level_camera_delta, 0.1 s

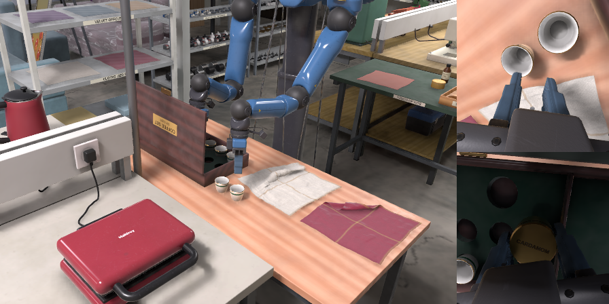R -120 805 1601, -12 97 -21, -87 0 50, 53. L 65 822 1375, 0 98 -21, 1 21 98, 29. Base. Camera 927, 2 48 88, 100 -3 0

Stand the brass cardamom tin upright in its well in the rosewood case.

R509513451499500500491 L499502497500499500500 B500500500
